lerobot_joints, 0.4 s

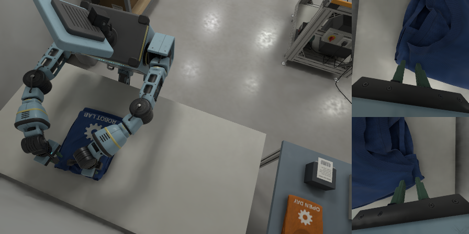R joints 122 7 -95 41 -85 84 -51, 692 -114 83, 6 3 -100, 99 -11 6, 27. L joints 122 7 -97 43 -83 83 -49, 682 97 80, 5 -5 -100, -100 -9 -5, 26. Torso joints 364. Base. Camera 779 500 1159, -42 -8 -91, -28 96 4
{"right_j1.pos": 121.6, "right_j2.pos": 7.3, "right_j3.pos": -95.3, "right_j4.pos": 40.6, "right_j5.pos": -85.4, "right_j6.pos": 83.7, "right_j7.pos": -50.6, "right_grip.pos": 24, "left_j1.pos": 122.1, "left_j2.pos": 7.0, "left_j3.pos": -97.3, "left_j4.pos": 43.5, "left_j5.pos": -83.1, "left_j6.pos": 82.7, "left_j7.pos": -49.0, "left_grip.pos": 24, "t1.pos": 363.6, "forward.pos": 0.0, "left.pos": 0.0, "turn_left.pos": 0.0}

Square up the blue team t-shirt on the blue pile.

{"right_j1.pos": 119.5, "right_j2.pos": 7.1, "right_j3.pos": -95.8, "right_j4.pos": 40.3, "right_j5.pos": -86.3, "right_j6.pos": 81.6, "right_j7.pos": -50.6, "right_grip.pos": 24, "left_j1.pos": 120.1, "left_j2.pos": 7.1, "left_j3.pos": -97.8, "left_j4.pos": 43.7, "left_j5.pos": -84.0, "left_j6.pos": 80.7, "left_j7.pos": -48.8, "left_grip.pos": 24, "t1.pos": 363.6, "forward.pos": 0.1, "left.pos": 0.0, "turn_left.pos": 0.0}
